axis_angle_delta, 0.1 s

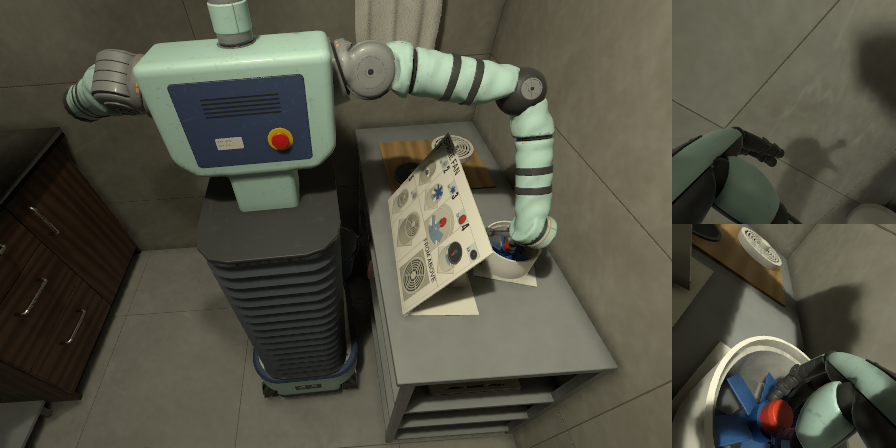R -106 -618 62, 0 0 -100, 83 -56 0, 15, tips 1 26 102, 22 52 104, 2 56 105. L 413 178 270, 0 0 -100, -100 0 0, 81, tips 13 10 103, 18 -89 104, 3 -89 105. Base. Camera -646 -131 817, 67 -2 -74, -9 -100 -4

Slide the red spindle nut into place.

right position: 0.0 0.0 -0.2; rotation: 0.17 0.08 -0.98 3.0; gripper: 2.0; thumb: 0.3 -0.4 0.1; index: -0.2 0.3 0.1; middle: 0.0 0.1 0.0
left position: 0.0 0.0 0.0; rotation: 0.32 0.94 -0.09 0.1
base: 0.0 0.0 0.0
